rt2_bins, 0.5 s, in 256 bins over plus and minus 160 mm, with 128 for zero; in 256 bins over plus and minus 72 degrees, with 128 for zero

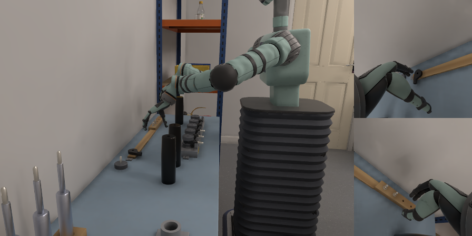R 567 -119 146, -1 0 -100, 99 -17 -1, 33, tips 12 17 104, 17 62 105, 3 62 105. L 546 252 114, 0 0 -100, -86 -50 1, 81, tips 13 8 104, 18 -87 105, 3 -87 105. Base. Camera 285 1375 451, 14 -96 -25, -99 -15 1

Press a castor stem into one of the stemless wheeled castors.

0 173 36 118 128 128 128 150 128 128 128 128 128 128 128 128 128 175 220 105 128 128 128 2 128 128 128 128 128 128 128 128 128 128 128 128
